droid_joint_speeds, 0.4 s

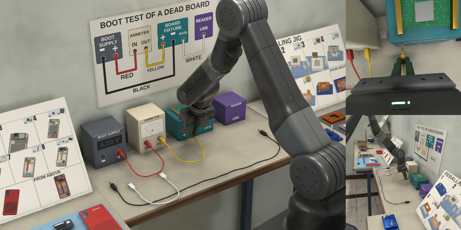R joints 0 49 88 -6 23 12, 643 -70 52, 34 -4 -94, -12 -99 0, 11. Torso joints 453. Camera -571 928 968, 70 -53 -47, -61 -79 -3

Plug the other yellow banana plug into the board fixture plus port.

[0.01, 0.01, -0.03, 0.01, 0.02, -0.02, 1.00, 0.000]
